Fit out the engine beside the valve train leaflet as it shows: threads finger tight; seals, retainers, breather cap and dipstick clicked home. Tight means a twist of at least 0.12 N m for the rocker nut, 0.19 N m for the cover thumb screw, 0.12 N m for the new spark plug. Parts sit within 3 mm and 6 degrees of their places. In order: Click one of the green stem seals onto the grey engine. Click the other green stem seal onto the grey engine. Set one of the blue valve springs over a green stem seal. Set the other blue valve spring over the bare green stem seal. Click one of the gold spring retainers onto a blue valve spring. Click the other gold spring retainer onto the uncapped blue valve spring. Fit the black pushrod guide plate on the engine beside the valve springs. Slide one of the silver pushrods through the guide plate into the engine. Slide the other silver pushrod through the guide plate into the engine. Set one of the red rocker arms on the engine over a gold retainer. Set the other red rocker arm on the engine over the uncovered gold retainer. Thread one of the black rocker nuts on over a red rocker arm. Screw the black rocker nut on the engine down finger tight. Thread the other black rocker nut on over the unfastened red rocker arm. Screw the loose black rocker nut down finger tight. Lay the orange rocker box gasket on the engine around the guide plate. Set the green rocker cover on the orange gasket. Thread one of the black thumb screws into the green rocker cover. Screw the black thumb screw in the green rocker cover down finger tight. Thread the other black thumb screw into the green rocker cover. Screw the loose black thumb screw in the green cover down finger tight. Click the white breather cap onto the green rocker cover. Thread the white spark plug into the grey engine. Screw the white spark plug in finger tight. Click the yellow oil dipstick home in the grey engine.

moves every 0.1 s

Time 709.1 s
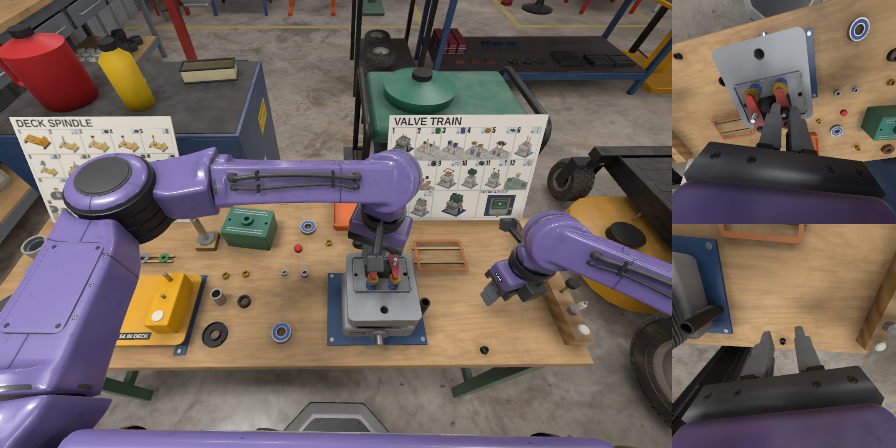C553 R585647313500600500596500527031e635572249 L519625322500600500412500547013e436568310

L501501501500578500500e502530500
L501501501500578500500e501530499
L501501501500578499500e501531498
L501501501500578499500e502531497
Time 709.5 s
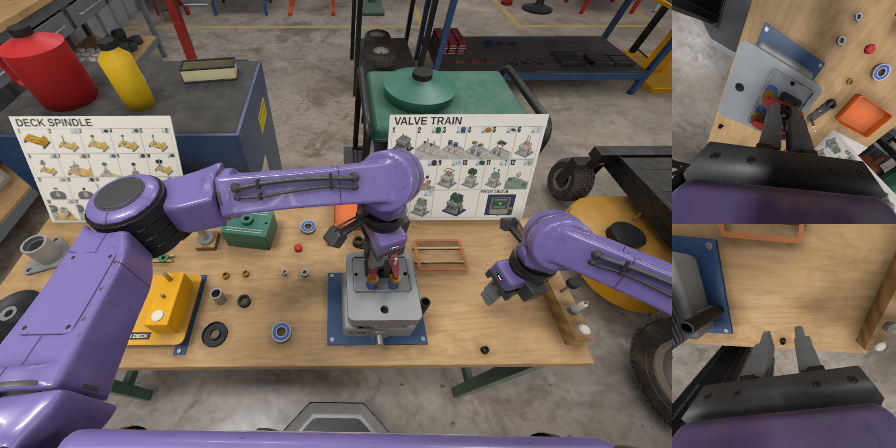C553 R585647313500600500596500527031e635572249 L519625322500600500476500597013e437576310

L501501501500578499500
L501501501500578499500e505529496
L501501500500578499500e506529495
L501501500500578499500e507530494
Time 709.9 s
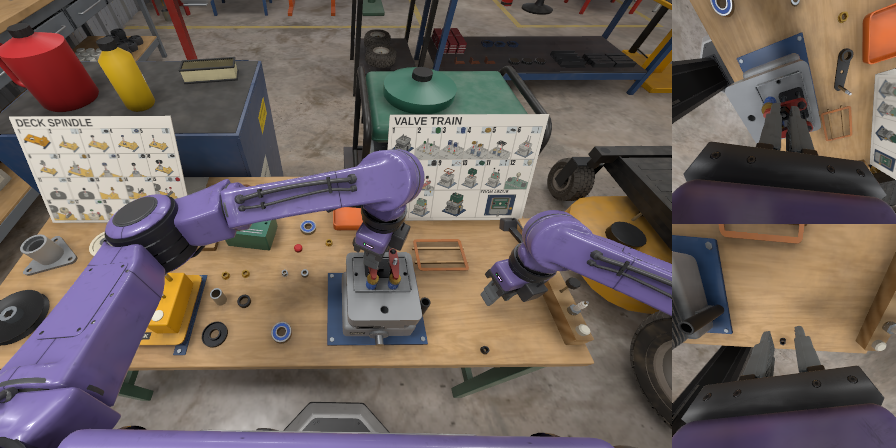C553 R585647313500600500596500527031e635572249 L519625322500600500556501583013e438585309

L501500500500578499500e507529493
L501500500500578499500
L501500500500578499500
L501500500500578499500e503510497
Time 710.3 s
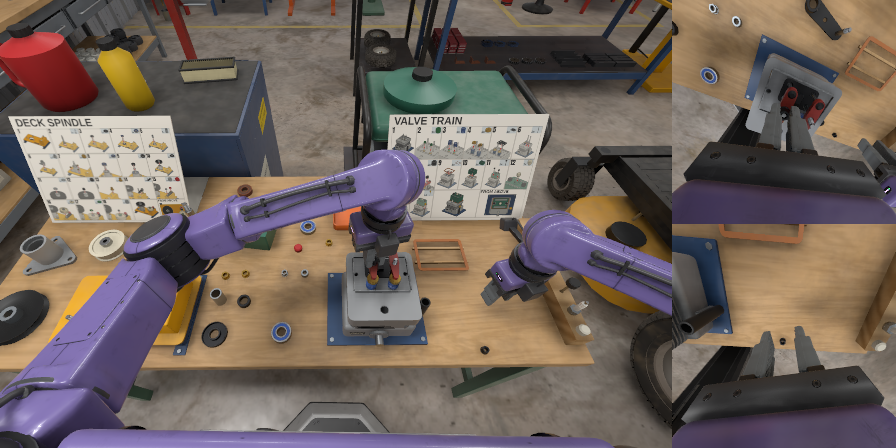C553 R585647313500600500596500527031e635572248 L519625322500600500599500513013e440593307

L500500500500578499500e500503499
L500500500500577500500e499499500
L500500500500577500500e500500500
L500500500500577500500e500503499
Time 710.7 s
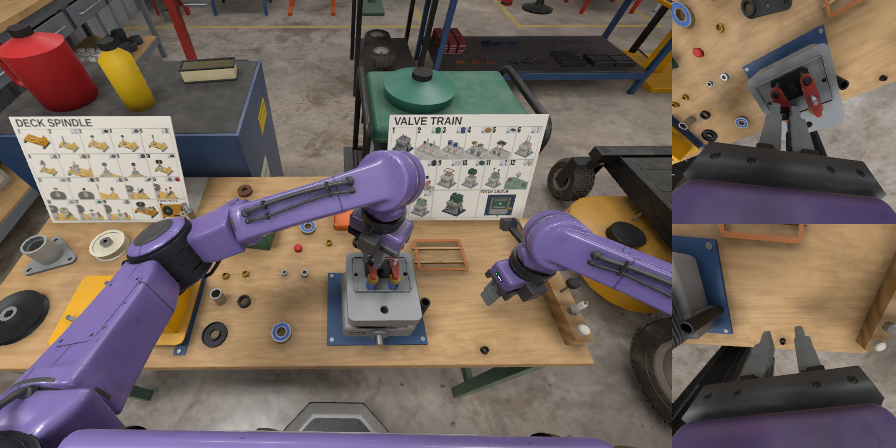C553 R585647313500600500596500527031e635572248 L519625322500600500576500435013e440593306

L500500500500577499500e500501500
L500500500500574500500
L500500500500554500500
L500500501500532500500
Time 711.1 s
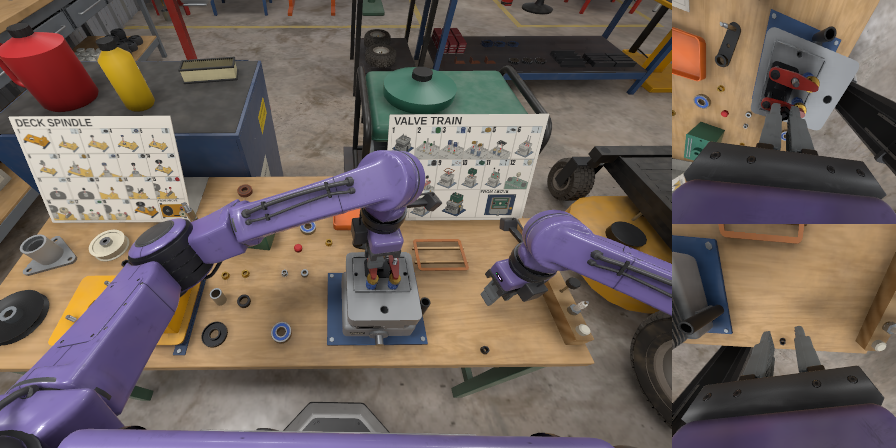C553 R585647313500600500596500527031e635572248 L519625322500600500509500400013e440594306

hold
hold
hold
hold
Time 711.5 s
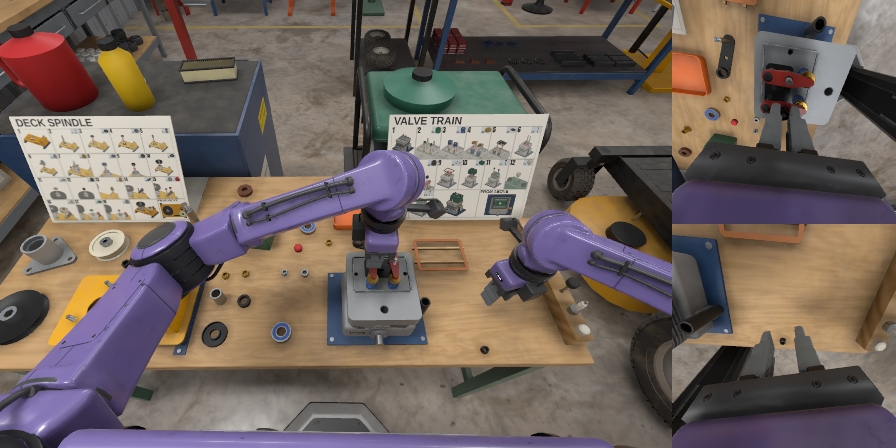C553 R585647313500600500596500527031e635572249 L519625322500600500497500400013e441595306

L500500501500500500511
hold
L500500500
hold
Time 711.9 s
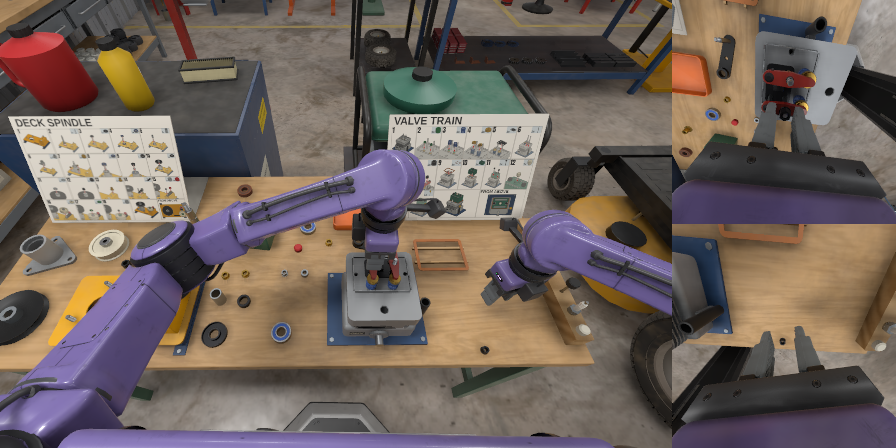C553 R585647313500600500596500527031e635572248 L519625322500600500497500400024e441595306

L500500499500496500500
L500500499500477500500
L500500500500454500500e494484505
L500500500500436500500
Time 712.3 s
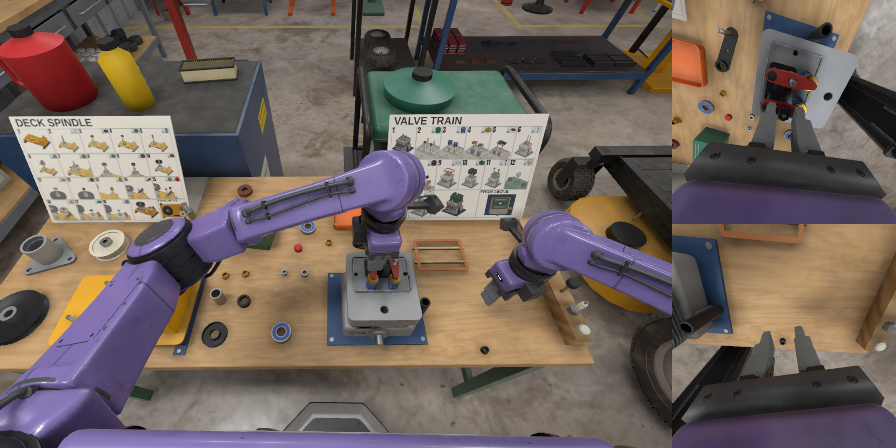C553 R585647313500600500596500527031e635572248 L519625322500600500515500401024e440593307

L500500500500427500500e492476506
L499499500500424500500
L499499500500423500500e494474505
L500499500500423500500
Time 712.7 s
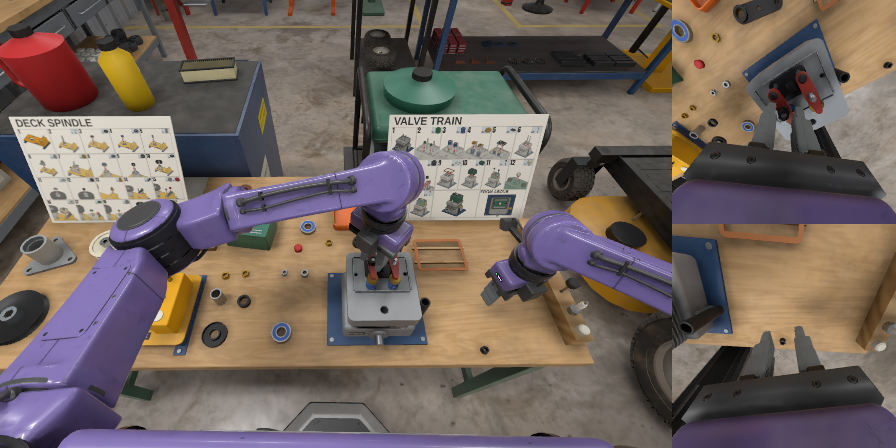C553 R585647313500600500596500527031e635572248 L519625322500600500582500442024e438584309

L500500500500423500500e495475503
L500500501500423500500
L499500500500423500500e496473502
L499500500500422500500e498473502
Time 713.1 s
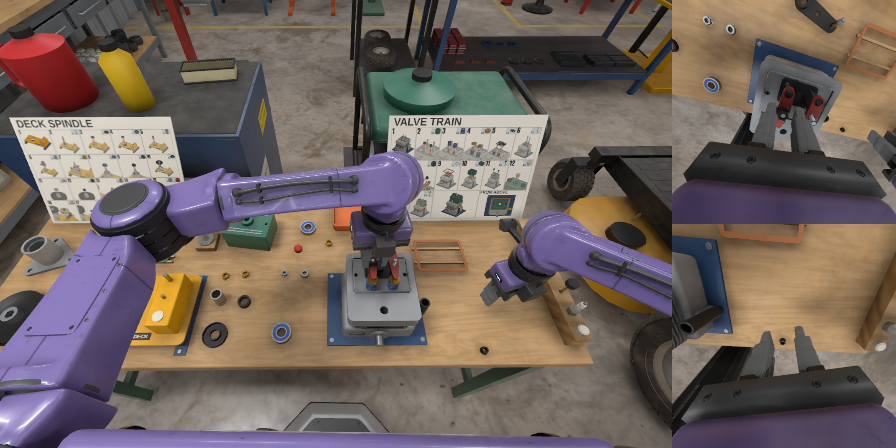C553 R585648313500600500596500527031e635572249 L519626322500600500598500522024e436576310

L500500500500422500500
L500499500500422500500e501474500
L500499500500423500500
L500499500500423500500e501473498
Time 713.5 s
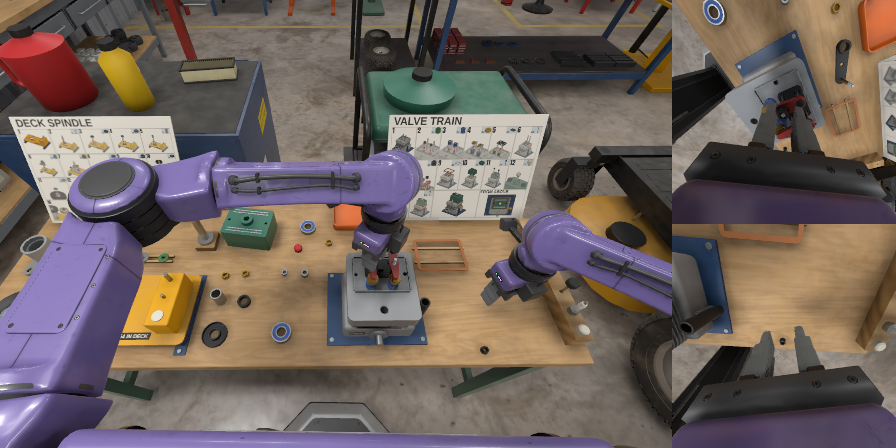C553 R585647313500600500596500527031e635572248 L519625322500600500549500587024e436567310

L499500500500423500500
L500500500500423500500e503472496
L500500500500423500500
L500500500500423500500e505472494
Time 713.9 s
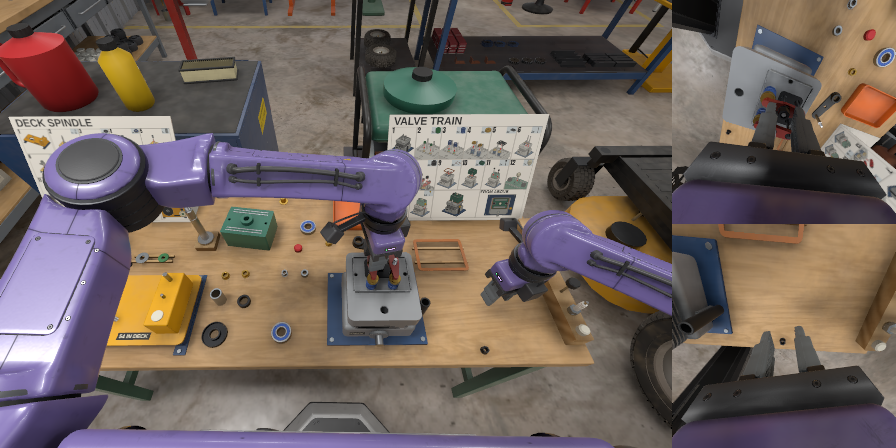C553 R585647313500600500596500527031e635572248 L519625322500600500468500595024e437558309

L500499500500422500500
L499499500500422500500e507471492
L500499500500422500500
L500500500500423500500e509472490
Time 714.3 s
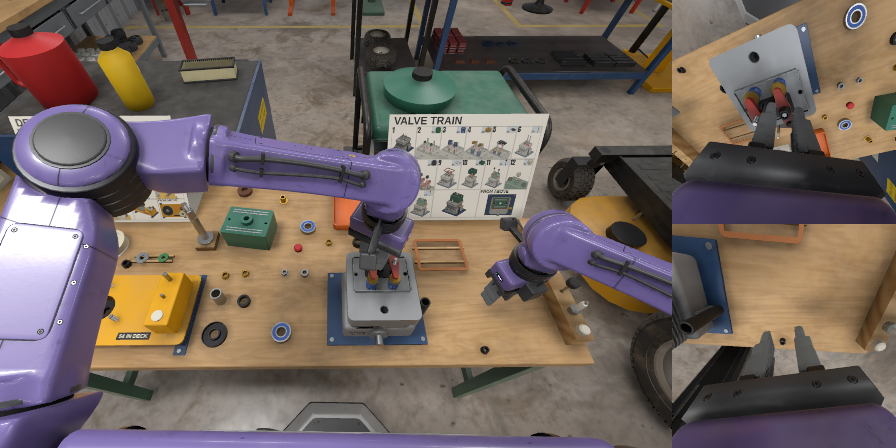C553 R585647313500600500596500527031e635572248 L519625322500600500408500540024e440548306

L500500500500425500500
L499500500500434500500e509477490
L499499501500447500500
L499499500500466500500
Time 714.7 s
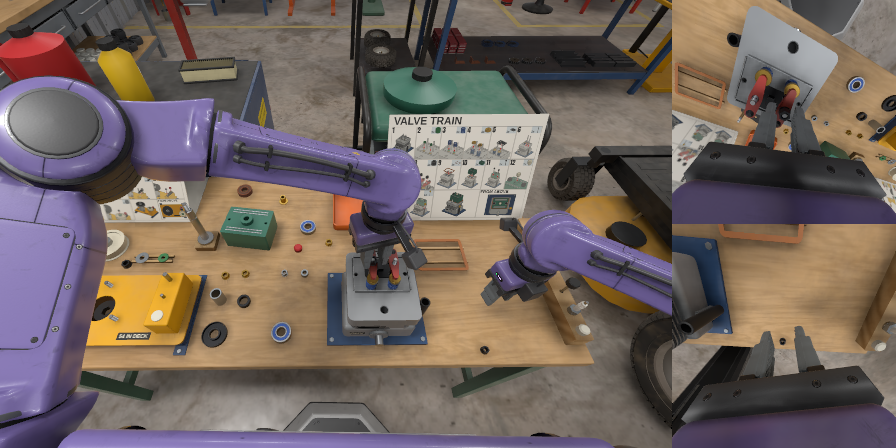C553 R585647313500600500596500527031e635572248 L519625322499600500406499467024e443540303

hold
L500500500
L500500500500498500476
hold
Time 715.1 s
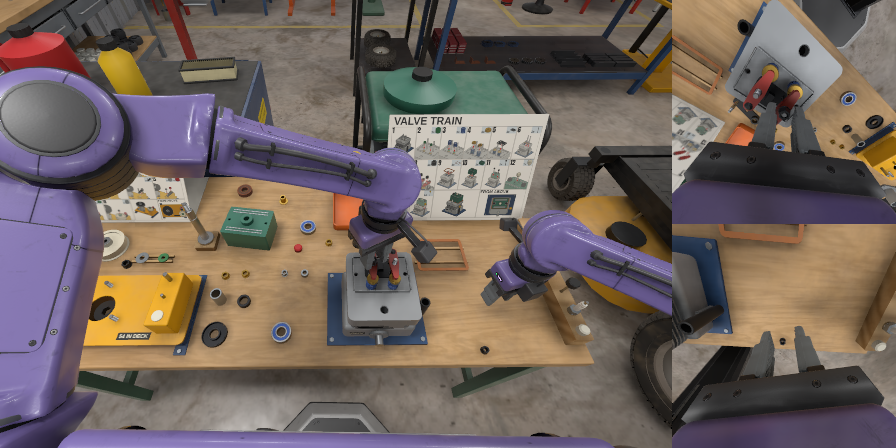C553 R585647313500600500596500527031e635572248 L519625322499600500412499453013e444538302

hold
hold
L500500500500502499500
L500500500500508499500
L501501500500518500500e495510505
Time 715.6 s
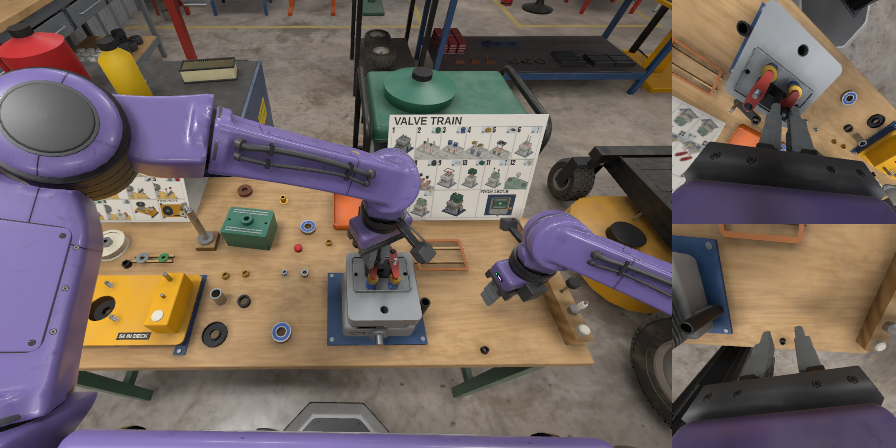C553 R585647313500600500596500527031e635572248 L519625322500600500410500456013e444539302

L501501500500537500500
L501501500500555500500e489524511
L500501500500568499500
L500501500500575500500e488532512
